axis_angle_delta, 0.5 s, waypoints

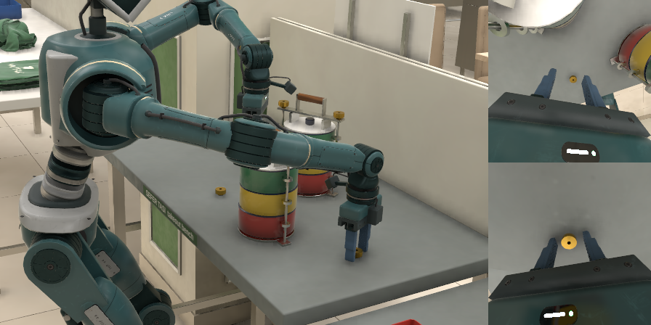R 573 -270 835, 0 0 -100, 69 72 0, 50. L 403 99 971, 0 0 -100, -33 -94 0, 50. Base. Camera 101 -1680 1584, 14 92 -35, 99 -14 3

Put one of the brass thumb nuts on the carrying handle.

right position: 0.0 0.0 0.0; rotation: 0.24 -0.96 -0.11 0.2; gripper: 0.1
base: 0.0 0.0 0.0
